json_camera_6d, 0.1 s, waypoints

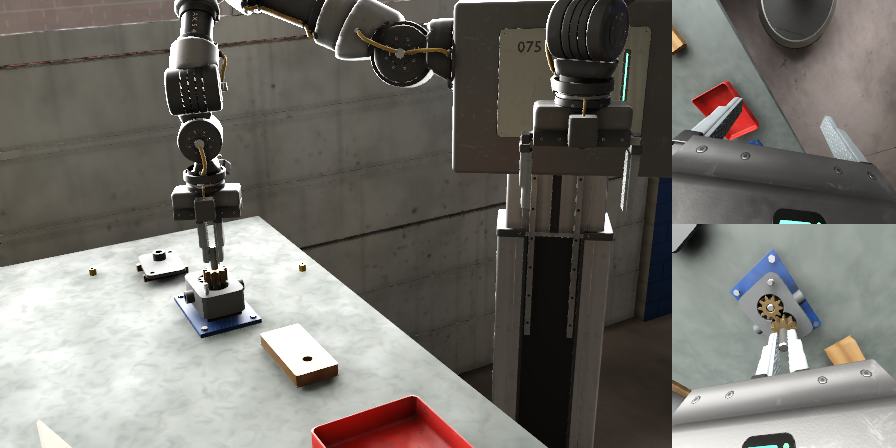R -213 52 1318, 4 94 35, 100 -5 2, 12. L 301 -32 957, 4 94 35, 97 4 -23, 110. Base. Camera 619, -4 -94 -35
{"right": {"position": [-0.213, 0.052, 1.318], "rotation": [-0.038, -0.350, 0.936, 0.998, -0.052, 0.021], "gripper": 0.012}, "left": {"position": [0.301, -0.032, 0.957], "rotation": [0.224, -0.351, 0.909, 0.974, 0.039, -0.225], "gripper": 0.110}, "base": [0.000, 0.000, 0.000]}

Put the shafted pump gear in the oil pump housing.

{"right": {"position": [-0.212, 0.057, 1.319], "rotation": [-0.067, -0.348, 0.935, 0.997, -0.063, 0.048], "gripper": 0.000}, "left": {"position": [0.301, -0.032, 0.957], "rotation": [0.224, -0.351, 0.909, 0.974, 0.039, -0.225], "gripper": 0.110}, "base": [0.000, 0.000, 0.000]}
